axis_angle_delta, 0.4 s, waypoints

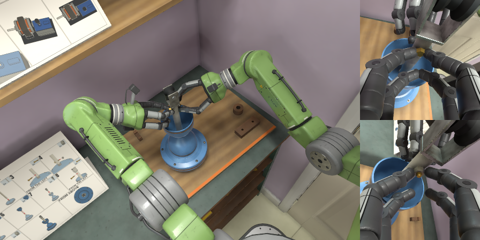R 561 -26 1160, 43 81 -39, 77 -11 63, 13, tips 18 -14 147, 18 15 147, -18 15 146, -18 -16 146. L 557 34 1158, -29 -80 -53, -94 13 32, 6, tips 17 11 146, 18 -11 146, -18 -6 145, -18 3 145. Base. Camera 130 231 1786, 50 -28 -82, -63 -77 -12

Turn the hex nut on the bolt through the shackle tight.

right position: 0.0 0.0 -0.1; gripper: 1.1; thumb: 0.1 0.0 -0.1; index: 0.0 -0.1 0.0; middle: 0.0 -0.8 0.1; ring: 0.0 0.6 0.0
left position: 0.0 0.0 -0.1; rotation: 0.71 -0.60 -0.36 0.2; gripper: 0.0; thumb: 0.1 -2.8 -1.7; index: 0.1 4.1 -3.0; middle: 0.0 3.6 -2.7; ring: 0.0 -3.7 -2.9
base: 0.0 0.0 0.0
